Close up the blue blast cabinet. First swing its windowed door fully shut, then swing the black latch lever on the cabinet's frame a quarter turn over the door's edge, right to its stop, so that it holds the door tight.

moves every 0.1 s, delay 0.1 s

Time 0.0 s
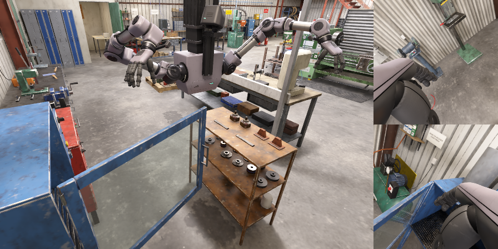C530 R459569456507597477452483414096t515488623i526605624m505606625r484606622l460602603e404552534 L688569523500600500449500586096t515512623i526395624m505394625r484394622l460398603e633526612

hold
L503498505499500500500t500497501i500503501m500504500r500504500l501503501
L508495514498500501500t500493501i499507501m500507500r501507500l501505503
L515493527497501501500t500490501i499510501m500510500r501510500l502507503
L520491538496502502500t500489500i499510500m500511500r501510500l501506503
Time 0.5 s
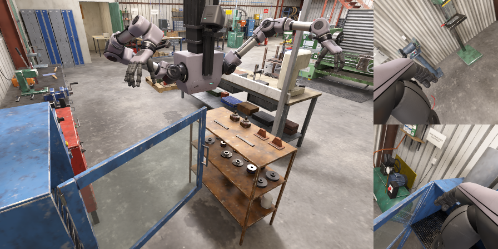C530 R459569456507597477452483414096t515488623i526605624m505606625r484606622l460602603e404552534 L690568527499600498449501586093t515507624i525400626m505399625r484399622l461402605e633527614

L522492545494502503500t500490500i499510500m500511500r501511500l501505502
L522496548494503503500t500489500i499510500m500511500r501511500l501506502
L522501550493504503500t500494500i500502500m500502500r501506500l502507502
L521505550493504503500t500484500i500506500m500504500r500504500l501507502
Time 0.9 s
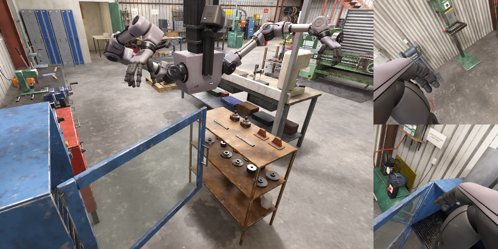C530 R459569456507597477452483414096t515488623i526605624m505606625r484606622l460602603e404552534 L699565546495599489452507587066t515494624i524413626m505413625r486413622l463410608e639534630

L519511550492505503500t500498500i500501500
L517517548491506504500t500497500m500502500
L514525545490508504500t500505500i500501500m500502500r500501500l500501500
L511532540490509504500
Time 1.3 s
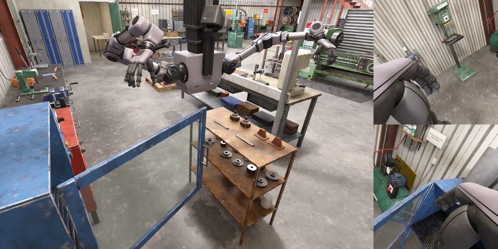C530 R459569456507597477452483414096t515488623i526605624m505606625r484606622l460602603e404552534 L707571566489597477458517589058t515488624i524415626m505414625r486415622l464415610e645551646

L508539534489511504500
L504541523488512504500
L501542513488512504500
L497543506488512503500
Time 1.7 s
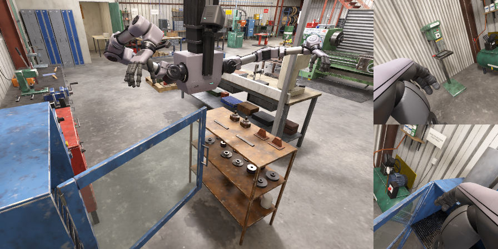C530 R459569456507597477452483414096t515488623i526605624m505606625r484606622l460602603e404552534 L709587578479590463472531591060t515490625i524416626m505416625r486415622l464416610e650576655

L493540496488513502500e505550491
L490539488487513502500e503541488
L488535485488513501500
L486532479487513501500
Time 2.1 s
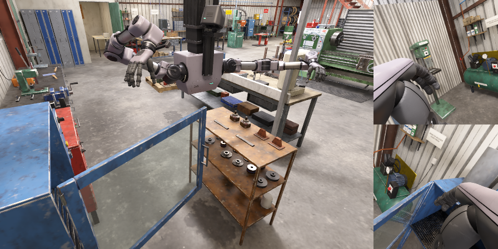C530 R459569456507597477452483414096t515488623i526605624m505606625r484606622l460602603e404551534 L706603576469582451487547587060t515490625i524416626m505416625r486415622l464416610e652597651

L484528474488513501500
L482524471488513500500
L480521468488514499500
L478518466488513499500
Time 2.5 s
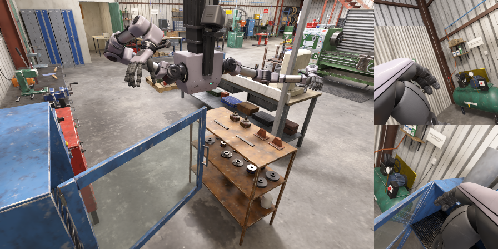C530 R459569456507597477452483414096t515488623i526605624m505606625r484606622l460602603e404551534 L698614564458572444504563578060t515490625i524416626m505416625r486415622l464416610e653615639

L477515463487513499500
L476511464487513499500
L477507466489512499500
L480505471491510499500
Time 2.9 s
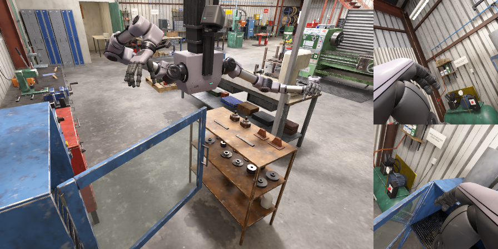C530 R459569456507597477452483414096t515488623i526605624m505606625r484606622l460602603e404551534 L688620549448562441519576563060t515490625i524416626m505416625r486415622l464416610e651626623

L484502478493507499500
L489501485495505499500
L494500492
L498500497499501500500
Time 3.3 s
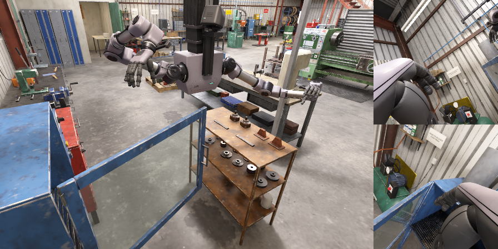C530 R459569456507597477452483414096t515488623i526605624m505606625r484606622l460602603e404551534 L682620540443557441526581553060t515490625i524416626m505416625r486415622l464416610e650630613

hold
hold
hold
L500500500 B500500498
B501499491
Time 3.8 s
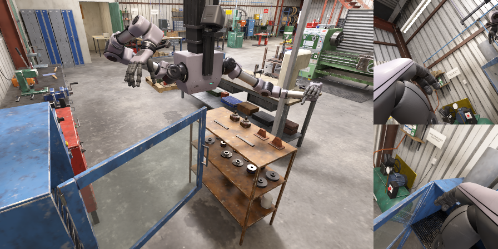C530 R459569456507597477452483414096t515488623i526605624m505606625r484606622l460602603e404552534 L682620540443557441526581553060t515490625i524416626m505416625r486415622l464416610e650630612

B502498483
B502496474
B503495465
B504494456
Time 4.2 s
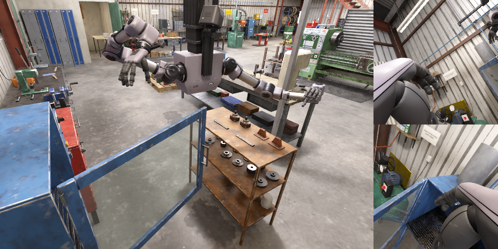C530 R450569459506597477447483417096t515488623i526605624m505606625r484606622l460602603e401552538 L678620530440557444529581551060t515490625i524416626m505416625r486415622l464416610e650630605

B504493449
B505492442
B505491437
B506490431
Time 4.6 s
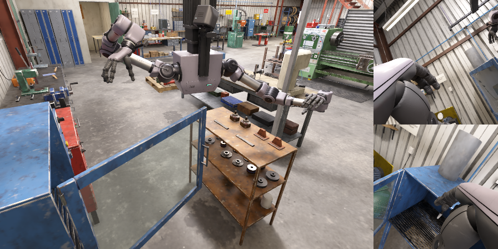C530 R428569468502597476435483426096t515488623i526605624m505606625r484606622l460602603e392552553 L663621503432557454536581546060t515490625i524416626m505416625r486415622l464416610e648630583

B506490426
B506490423
B506489419
B507488418
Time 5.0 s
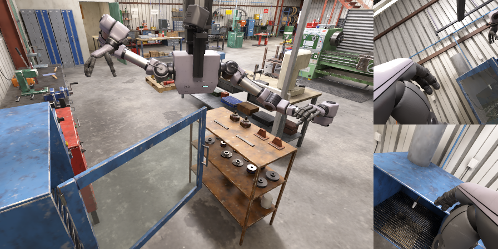C530 R399569487497597476420483443096t515488623i526605624m505606625r484606622l460602603e383552578 L637620469423557471546581537060t515490625i524416626m505416625r486415622l464416610e640630552

B507488415
B507488417
B506489419
B506489420
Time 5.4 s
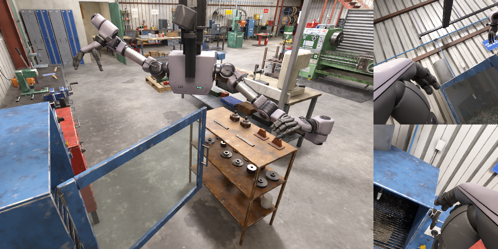C530 R373569516491597477408483464096t515488623i526605624m505606625r484606622l460602603e380552607 L598620439418557491554581524060t515490625i524416626m505416625r486415622l464416610e622630519

B506489420
B507490425
B506490430
B505491435
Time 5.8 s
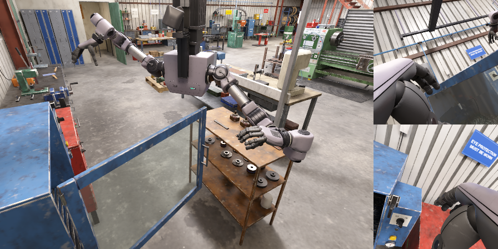C530 R356569547486597480402483486096t515488623i526605624m505606625r484606622l460602603e384552635 L558621421418557510558581512060t515490625i524416626m505416625r486415622l464416610e599630493

B505492442
B505493449
B504494456
B503495465
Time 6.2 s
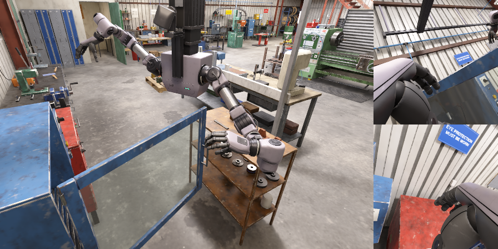C530 R348569572483597483401483503096t515488623i526605624m505606625r484606622l460602603e391552655 L526620414421557523559581502060t515490625i524416626m505416625r486415622l464416610e577630477

B502496472
B501498481
B501499489
hold
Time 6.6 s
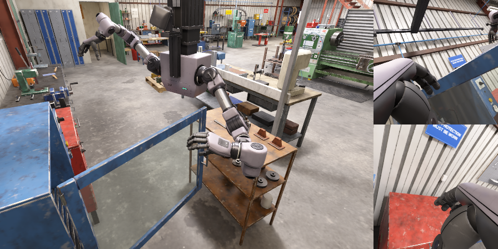C530 R346569584482597484402483510096t515488623i526605624m505606625r484606622l460602603e396552664 L512621413423557529559581497060t515490625i524416626m505416625r486415622l464416610e566630471

hold
hold
hold
hold
L494500504
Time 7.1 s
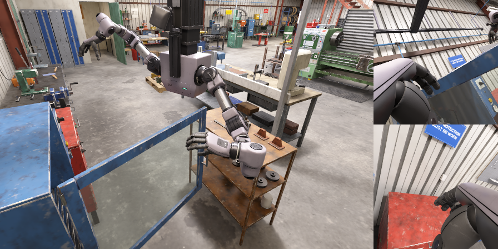C530 R346569584482597484402483510096t515488623i526605624m505606625r484606622l460602603e396552665 L511620412423557529559581497060t515490625i524416626m505416625r486415622l464416610e565630471

L486499509
L478499514
L474499517
L471499519
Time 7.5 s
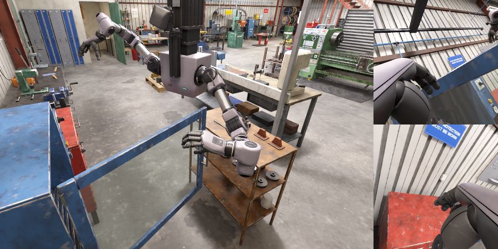C530 R346569584482597484402483510096t515488623i526605624m505606625r484606622l460602603e396552665 L506620416423557529559581497060t515490625i524416626m505416625r486415622l464416610e566633473

L470498520
L470498519499500501500
L470499519499499501500
L466500520498497501500
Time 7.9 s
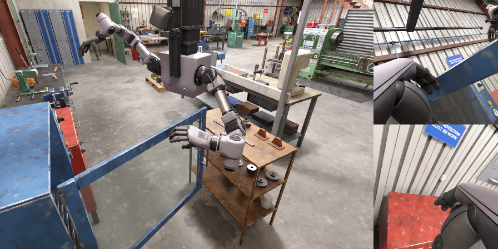C530 R346569584482597485402483510096t515488623i526605624m505606625r484606622l460602603e396552665 L493620424423557529559581497060t515490625i524416626m505416625r486415622l464416610e565639477

L460501524496495501500i500496500
L455501524495494502500i500496500
L451500523495493502500
L448501521495493501500
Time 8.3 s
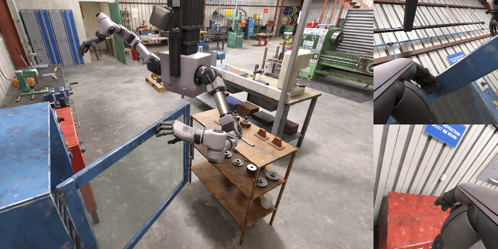C530 R346569584482597485402483510096t515488623i526605624m505606625r484606622l460602603e396551665 L477620433421557521558581496060t515490625i524416626m505416625r486415622l464416610e562646481

L447500518494493501500
L447500514494494501500i500500499
L448500511494494501500i500501500
L449500508495493501500
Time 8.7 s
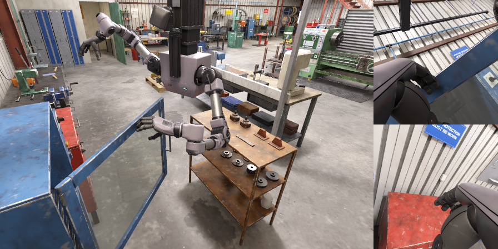C530 R346569584482597485402483510096t515488623i526605624m505606625r484606622l460602603e396551665 L454620440419557509557582495060t515491625i524415625m505416625r486415622l464416610e546654486

L449500505495493500500
L452500501495494500500
L454500499495494500500
L455500497495494499500
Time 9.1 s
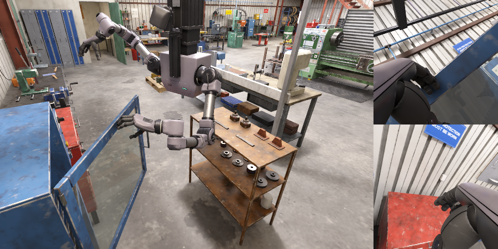C530 R346569584481597485402483510096t515488623i526605624m505606625r484606622l460602603e396551665 L433620442418557497557582495060t515491625i524416626m505416625r486415622l464416610e527657490

L456501495495495499500
L460500493495495499500
L461501492495494499500
L464500491496495499500
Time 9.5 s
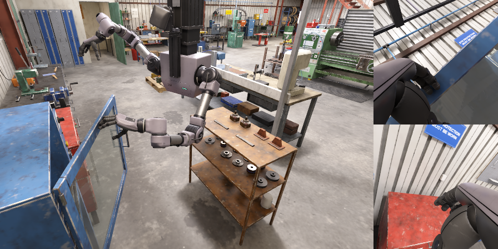C530 R346569584481597485402483510096t515488623i526605624m505606625r484606622l460602603e396551665 L415620440419557487558581494060t515491625i524416626m505416625r486415622l464416610e511654492

L466501490496495499500
L469500489496495499500
L471500488497495499500
L473500488497496499500
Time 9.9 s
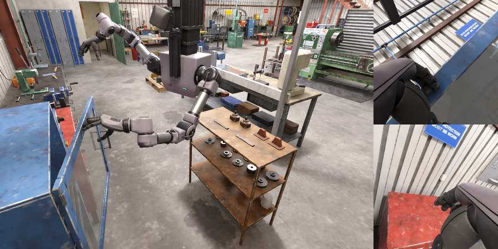C530 R346569584481597485402483510096t515488623i526605624m505606625r484606622l460602603e396552665 L400620435421557477560580493059t515491625i524416626m505416625r486415622l464416610e500649493

L475500488497496499500
L478501489497496498500
L480500489497496498500
L482500489497497499500
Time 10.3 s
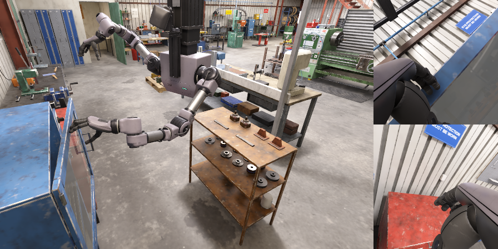C530 R346569584481597485402483510096t515488623i526605624m505606625r484606622l460602603e396552665 L389620430424558471562578494059t515491625i524416626m505416625r486415622l464416610e492642492

L484500489498497499500
L486500490498497499500
L487500492498498500500
L489500493498498500500
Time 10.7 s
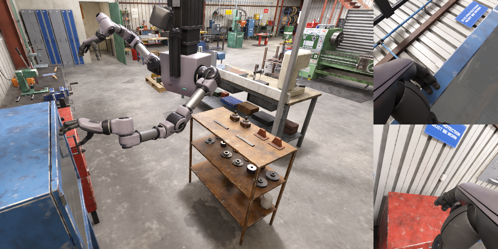C530 R346569584482597485402483510096t515488623i526605624m505606625r484606622l460602603e396552665 L382620425426558465563577494059t515491625i524416626m505416625r486415622l464416610e487635490

L493499494498498499500
L504496496497500498500r500496501
L517491498495503496500m500497501r499494501
L533484502491506495500r499494501
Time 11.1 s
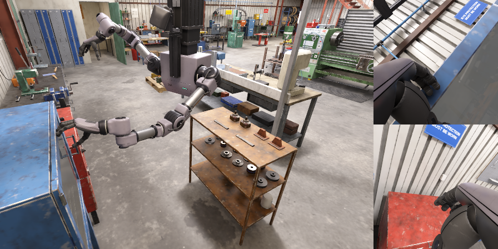C530 R346569584482597485402483510096t515488623i526605624m505606625r484606622l460602603e396552665 L380619424427557462564577491059t515491625i524416626m505417625r486419621l464416610e486633489

L546480505488508493500r500498500
L551479506487509493500r500501500
L551477506487509493500
L551478507487509493500
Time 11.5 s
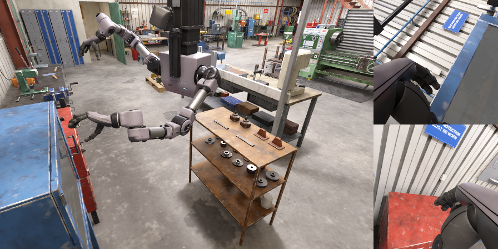C530 R346569584482597484402483510096t515488623i526605624m505606625r484606622l460602603e396552665 L397611425428557460568568473060t515491625i524416626m505415626r486414622l464416610e496638485

L549478507487508493500
L540482506489507494500
L528487504493506496500
L515493502497503498500
